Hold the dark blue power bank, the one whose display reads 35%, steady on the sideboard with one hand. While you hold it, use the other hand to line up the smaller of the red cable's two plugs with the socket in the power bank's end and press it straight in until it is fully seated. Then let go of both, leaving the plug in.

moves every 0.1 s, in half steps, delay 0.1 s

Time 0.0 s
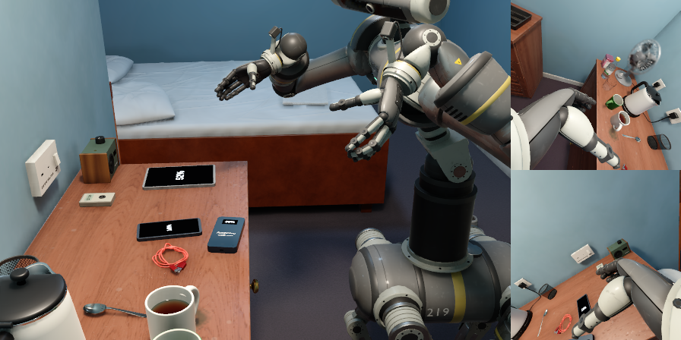C524 R488589579467538414412521543080t513490603i518589604m503590605r489590602l476588586e524611673 L537574464411546505482456588080t513510603i518411604m503411605r489410602l476412586e629595464

hold
Lm500501500
Li498500500m500516499r500509501l500502501
Li496500500m500537488r500536496l502520506
Li496500500m501547468r502554473l505545497
Li497500500m502536463r502544457l506552473
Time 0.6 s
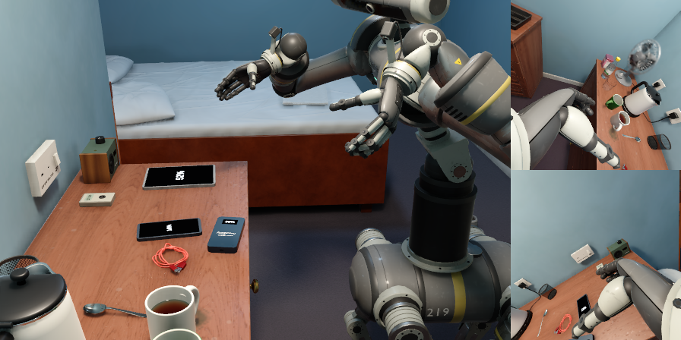C524 R488589579467538414412521543080t513490603i518589604m503590605r489590602l476588586e524611673 L537574464411546505482456588073t513510603i515411604m503438599r489434602l478424590e629595464

Lm501516473r502521462l504533460
Lm501504488
Lm500501494l500500487
Lm500500496r500500498l500500496
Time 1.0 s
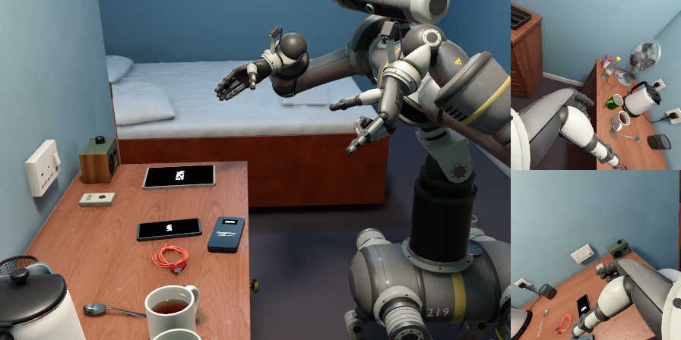C524 R488589579467538414412521543080t513490603i518589604m503590605r489590602l476588586e524611673 L537574464411546505482456588060t513511603i513411604m505463566r491467559l482467553e629595464

Lr500499497
L498498498498502500500r500499497
L494496494496504502500
L487494489492504504500
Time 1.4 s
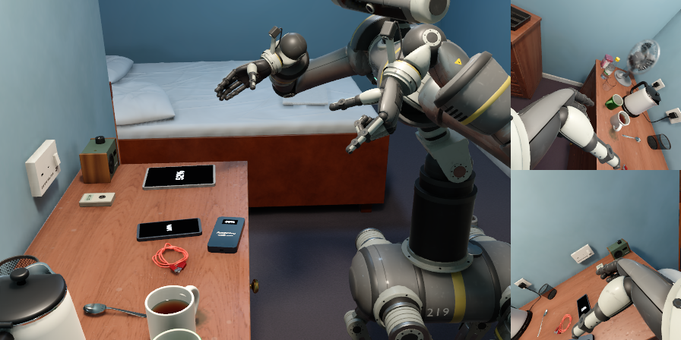C524 R488589579467538414412521543080t513490603i518589604m503590605r489590602l476588586e524611673 L537573463411546505483457589061t513511603i513411604m505463563r491466556l482468551e629595464

L483494485488506505500e496510500
L481492481484510505500e490516501
L477490477480512505500e490520501
L474486474476512507500e490518501
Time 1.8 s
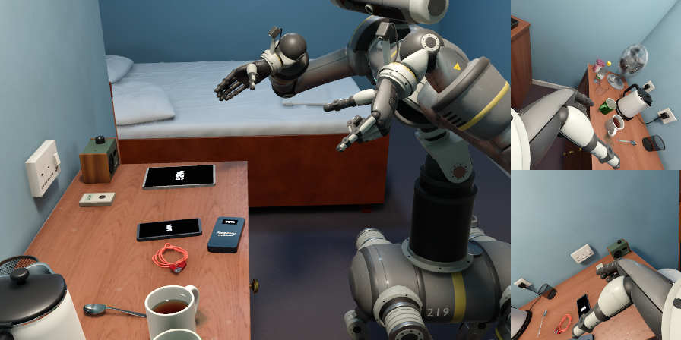C524 R488589579467538414412521543080t513490603i518589604m503590605r489590602l476588586e524611673 L533572460410543506490465593061t513511603i513411604m505463563r491466556l482468551e628597464

L470486470472512508500e484522499
L466484466466512508500e484522499
Re500502500 L468484462460512506500e482526501
L463486460454512503500e478530501
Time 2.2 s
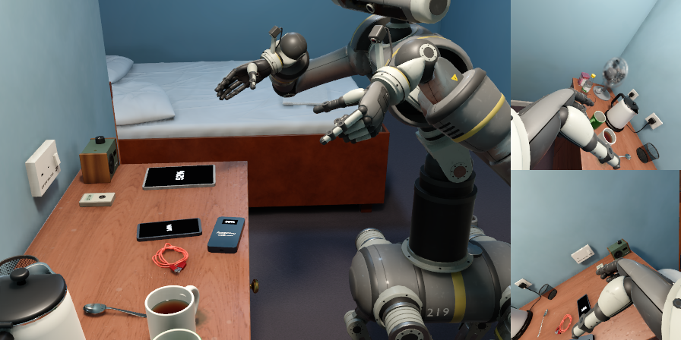C524 R488588579467538414412521543080t513490603i518589604m503590605r489590602l476588586e525610673 L527568453408540505500487599061t513511603i513411604m505463563r491466556l482468551e625601464

L461486458448510501500e474528502
L461486458442508500500e472528502
L459488460438508496500e472528502
L456492465431506492500e468532504
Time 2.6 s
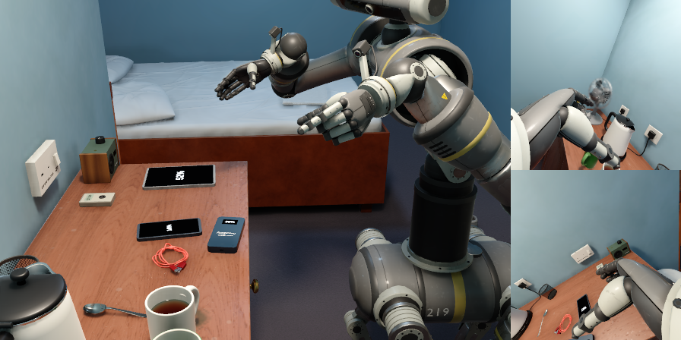C524 R488588579467538414412521543080t513490603i518589604m503590605r489590602l476588586e524611672 L518565444409540496507526596061t513511603i513411604m505463563r491466556l482468551e620607464

L452496467423502489500e464532504
L450496473417500485500e462530504
L447500481413498481500e458534507
L439500492407496480500e454528505
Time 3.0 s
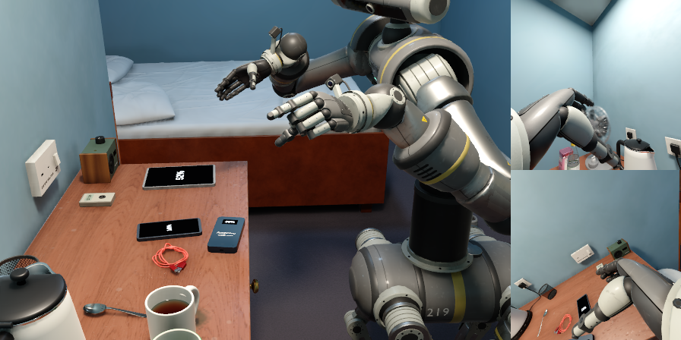C524 R488589579467538414412521543080t513490603i518589604m503590605r489590602l476588586e524611672 L508564437412541474514573567061t513511603i513411604m505463563r491466556l482468550e613613465

L434502504400492476500e452526505
L429506516394490475500e448526507
L426508531390488473500e446524507
L421512545386488473500e444520507
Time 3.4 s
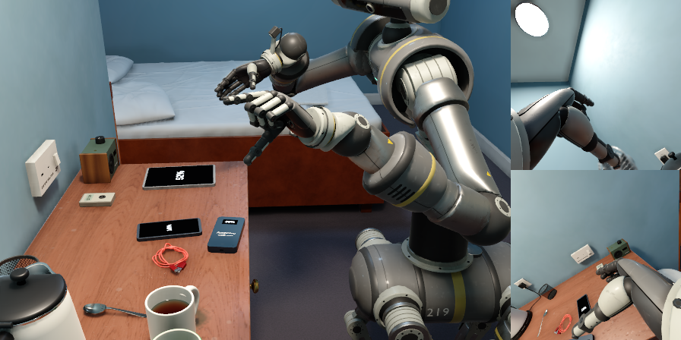C524 R488589579467538414412521543080t513490603i518589604m503590605r489590602l476588586e525611673 L494565438421524443528596501061t513511603i513411604m505463563r491466556l482468551e602619466

L416516561380488475500e442516508
L413518580374488478500e442512508
L412524598371490480500e440508508
L413532612367494486500e440506510
